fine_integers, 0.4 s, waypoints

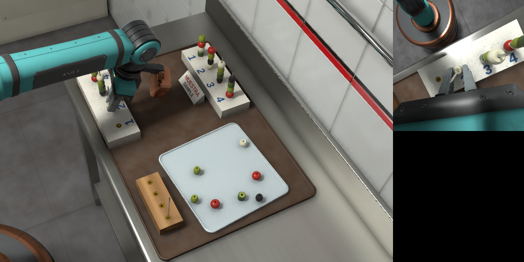R 593 -25 67, -32 18 -93, 50 87 0, 19. Camera 109 -810 1132, 44 42 -79, 74 -67 5
59270,-2536,6696,-7164,-26818,-1356,1948

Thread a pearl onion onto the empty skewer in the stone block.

59271,-2583,5748,-7192,-26913,-1318,1820
